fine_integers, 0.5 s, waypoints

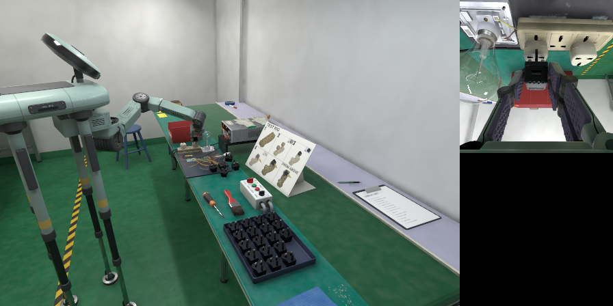R 814 89 107, 27 62 -73, -92 40 -1, 35. Base. Camera -178 -1385 781, 60 68 -41, 75 -66 0
81404,8911,10703,-13554,20542,5247,3518,0,0,0

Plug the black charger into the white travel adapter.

81404,8911,9903,-13395,20528,5288,0,9,15,0
